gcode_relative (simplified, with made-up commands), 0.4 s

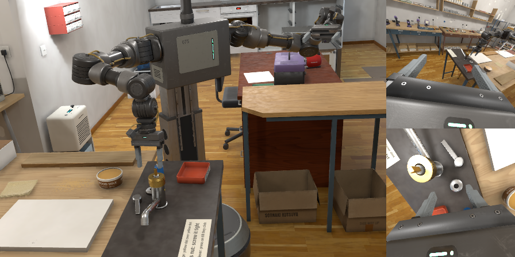R 516 -454 124, 15 -10 -98, -75 -66 -5, 71. L 534 343 450, 44 -88 -17, -90 -44 -4, 110. Base. Camera 1802 -944 800, -82 43 -37, 49 87 -8

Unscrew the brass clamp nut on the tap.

T1 G91 G1 X40.3 Y-7.0 Z41.9 A3.3 B2.7 C-15.1 S71.3
